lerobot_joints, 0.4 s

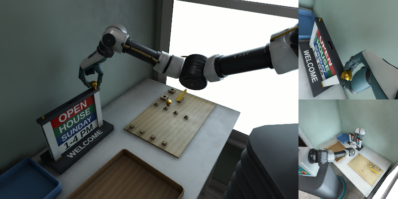R joints 41 38 68 38 -76 -12, 574 -522 253, 0 0 -100, 100 -3 0, 21, tips 14 26 124, 24 61 125, 6 63 124, -10 40 61, -21 38 54. Torso joints 456. Base. Camera 438 218 698, -11 -81 -58, -99 11 3
{"j1.pos": 40.5, "j2.pos": 37.7, "j3.pos": 67.9, "j4.pos": 38.0, "j5.pos": -76.0, "j6.pos": -12.2, "grip.pos": 22, "thumb_x.pos": 14.1, "thumb_y.pos": 26.2, "thumb_z.pos": 124.1, "index_x.pos": 23.6, "index_y.pos": 61.1, "index_z.pos": 125.2, "middle_x.pos": 5.8, "middle_y.pos": 63.3, "middle_z.pos": 124.4, "ring_x.pos": -9.7, "ring_y.pos": 40.1, "ring_z.pos": 61.4, "little_x.pos": -20.7, "little_y.pos": 38.4, "little_z.pos": 54.2, "t1.pos": 456.3, "forward.pos": 0.0, "left.pos": 0.0, "turn_left.pos": 0.0}

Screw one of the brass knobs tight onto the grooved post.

{"j1.pos": 38.5, "j2.pos": 35.0, "j3.pos": 71.3, "j4.pos": 25.7, "j5.pos": -75.5, "j6.pos": 4.7, "grip.pos": 6, "thumb_x.pos": 18.7, "thumb_y.pos": 57.8, "thumb_z.pos": 111.6, "index_x.pos": 21.2, "index_y.pos": 44.4, "index_z.pos": 118.3, "middle_x.pos": 5.4, "middle_y.pos": 50.1, "middle_z.pos": 118.2, "ring_x.pos": -9.9, "ring_y.pos": 40.3, "ring_z.pos": 61.5, "little_x.pos": -20.2, "little_y.pos": 38.4, "little_z.pos": 53.9, "t1.pos": 456.3, "forward.pos": 0.1, "left.pos": 0.1, "turn_left.pos": 0.0}
